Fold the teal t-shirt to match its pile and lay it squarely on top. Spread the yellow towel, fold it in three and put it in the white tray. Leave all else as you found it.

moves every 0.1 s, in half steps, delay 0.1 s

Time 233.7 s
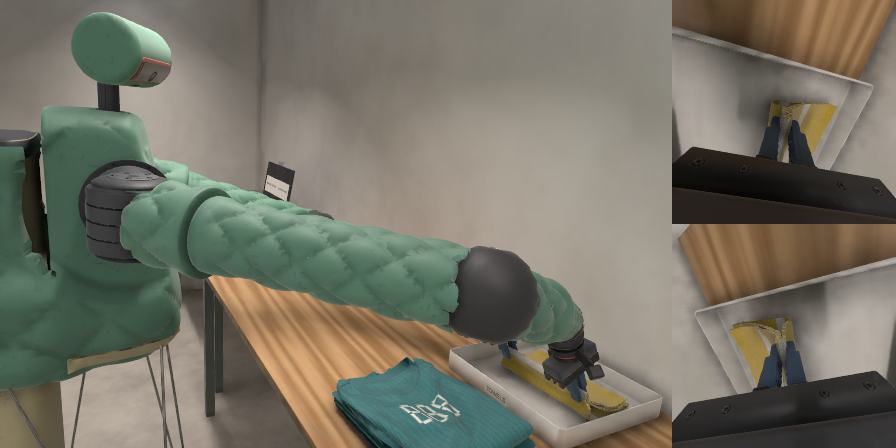C513 R641648496541589519419546462008e546551392 L619648543542589520580454538013e488585599

R479518492498500500500 L479518494
R485510496 L485510496498500500500
hold
hold
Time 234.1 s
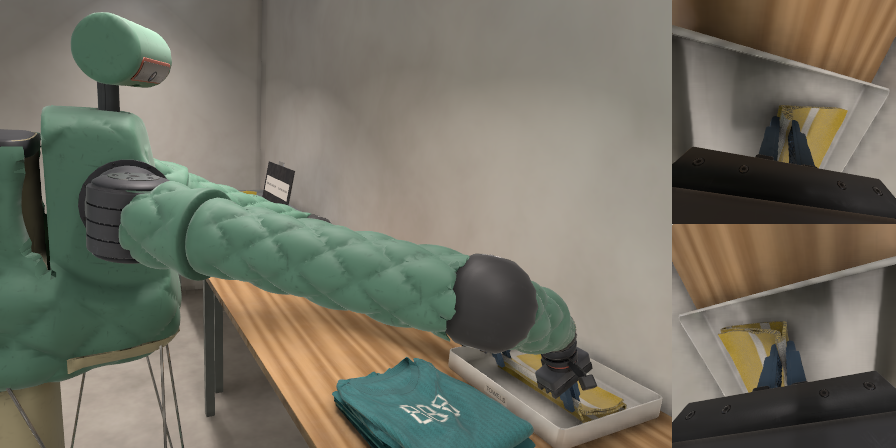C513 R637654494541589519419545462008e545553390 L615654541541589519580454538013e486589600

R496496500
R496496500
hold
L496496500
R496494502
R495494505 L494496503
hold
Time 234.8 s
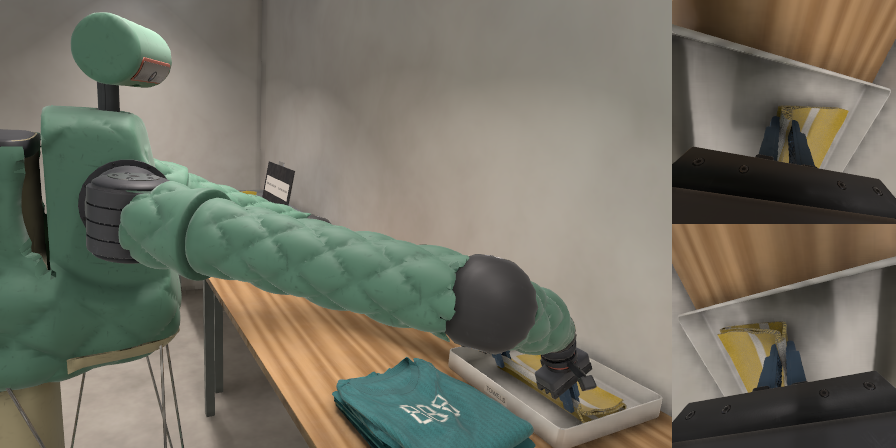C513 R637654494541589519419545462008e545553390 L615654541541589519580454538013e486589600

L496496502
hold
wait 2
R496494500500500500512 L496496502500500500510
L496496502500500500507
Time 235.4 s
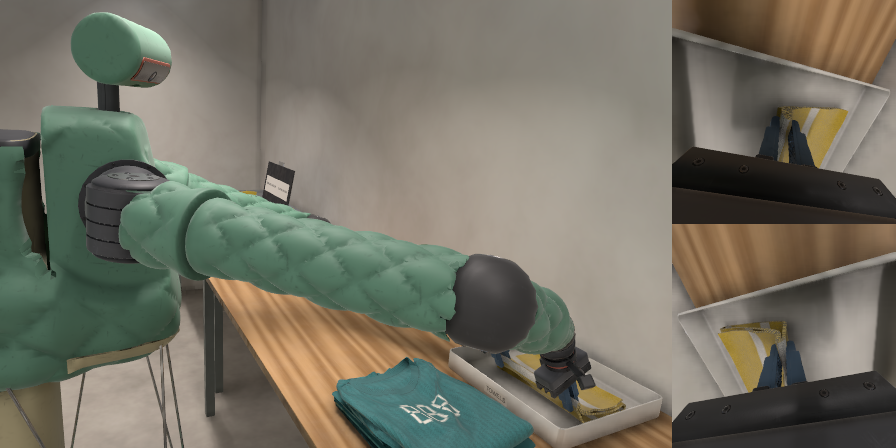C513 R637653495541589519419545462008e545553390 L615654542541589519580454538013e486589600

hold
hold
hold
hold
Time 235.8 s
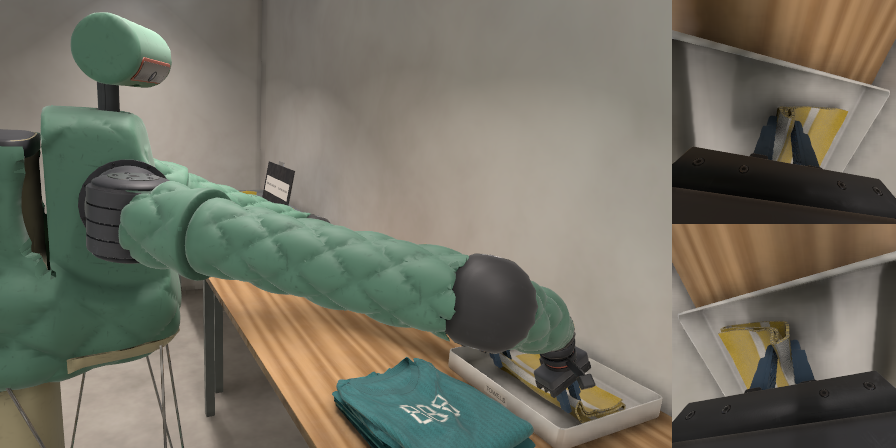C513 R637653495541589519419545462020e545553390 L615653542541589519580454538021e486589601

R498496500500500500508 L496496500500500500507
R494496499 L494496499
R490496497500500500510 L492496497500500500506
R485496496e503502510 L485496496
R483496494 L481496492
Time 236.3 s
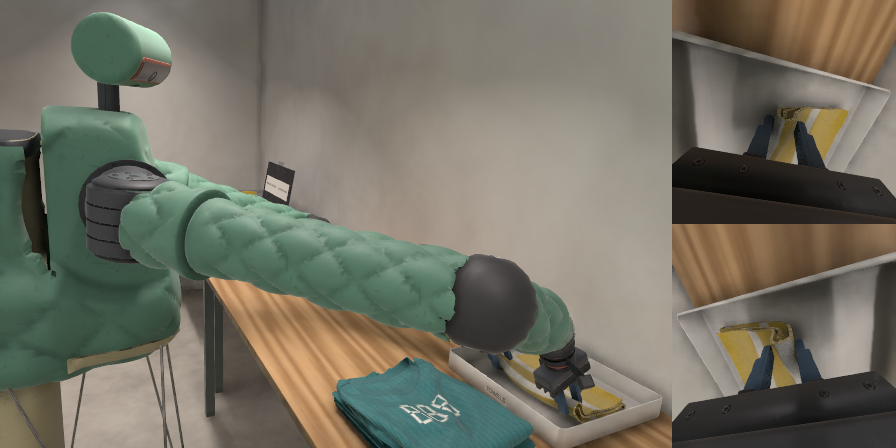C513 R636653494541589519419545462030e544553389 L614654541541589520580455538030e486589601

R479494492 L479494491
R474496489 L477494491
R474492489 L475492491
R475488491 L475488491
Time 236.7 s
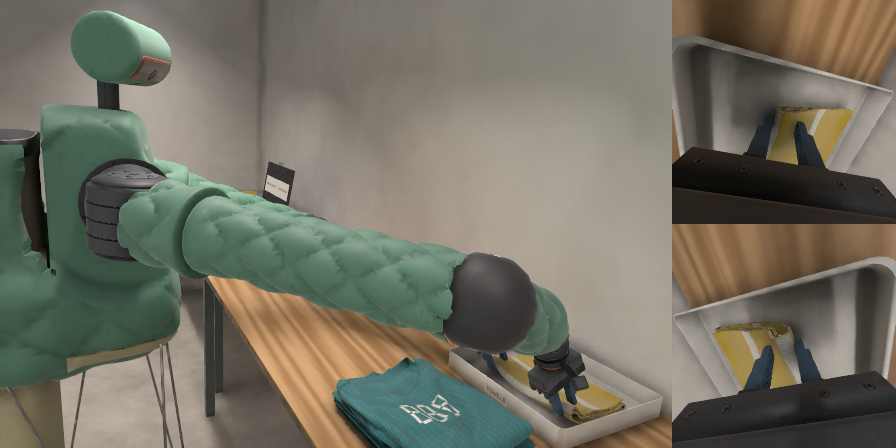C513 R632653493541589519419545462030e543551386 L610653540541589519580455538030e485589603

R477478491 L477478491
R481472492 L481472492
R487478495 L487480495
hold
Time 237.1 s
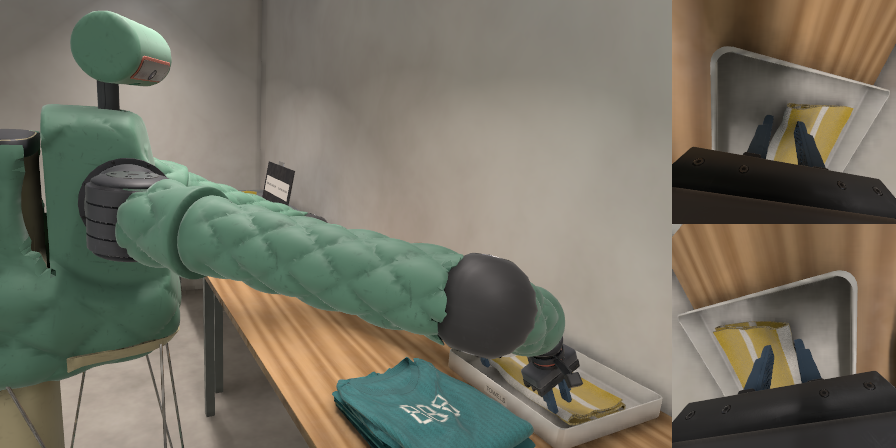C513 R628649490541589519419545462030e541550382 L606650537541589520580454538030e483589606

hold
hold
hold
R496494500500500498504 L496492500500500500504
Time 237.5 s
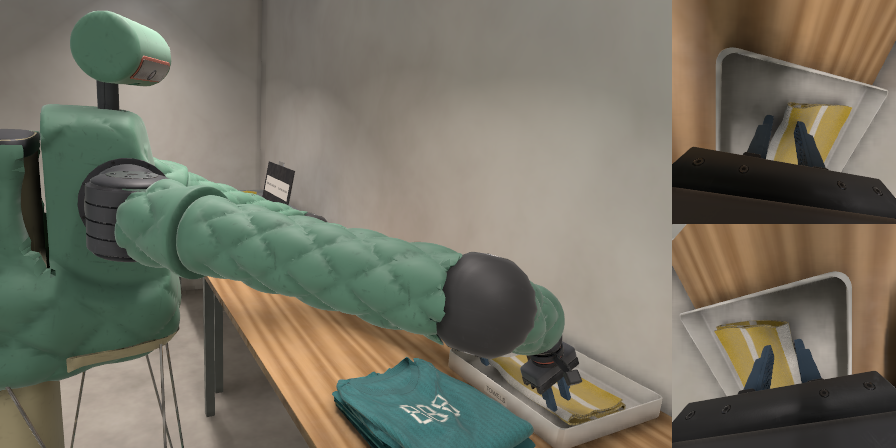C513 R628649490540589519419545462030e541550381 L605649537541589519580455538030e483589606

R496482500 L494480501
R494468499500500500511 L494466501500500500511e509486493
R491450495498500502500e502484504 L490450499498500502500e511480495
R489436493498500502510e500476500 L486436498498500502509e512476497
